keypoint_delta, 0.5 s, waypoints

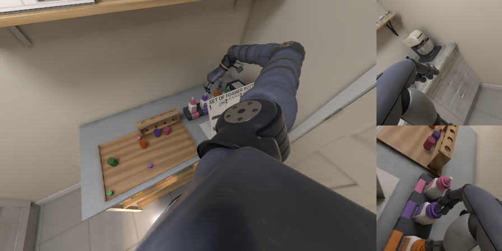R 162 522 641, 9 99 5, -95 11 -30, 50, tips 15 14 124, 23 79 125, 7 79 125, -10 40 66, -21 40 59. L -553 317 -189, -33 94 10, 90 34 -26, 96, tips 15 12 123, 21 -106 124, 4 -106 125, -13 -107 122, -28 -104 102. Base. Head -54 55. Camera 708, 0 82 57, 100 0 0

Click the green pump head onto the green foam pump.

R376517353466506528478495483t500499500i500501500m500500500r500500500l500500500 L500500499 B500500500 E500500
